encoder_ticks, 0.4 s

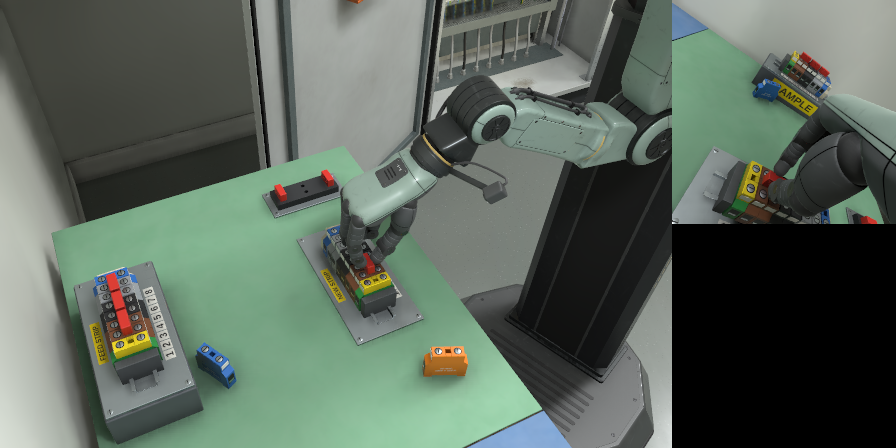R joints 22 -10 128 -5 -73 6, 492 -164 88, 13 -6 -99, 87 -48 14, 0, tips 18 42 149, 22 68 150, 8 53 81, -13 50 72. Torso joints 714. Base. Camera 975 228 794, -51 -48 -72, -69 73 0
2300,1938,3499,1995,1217,2119,0,18,42,149,22,68,150,8,53,81,-13,50,72,714,0,0,2048

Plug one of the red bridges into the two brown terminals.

2300,1938,3495,1994,1218,2118,3,18,40,148,22,72,150,8,53,80,-13,50,71,714,0,0,2048
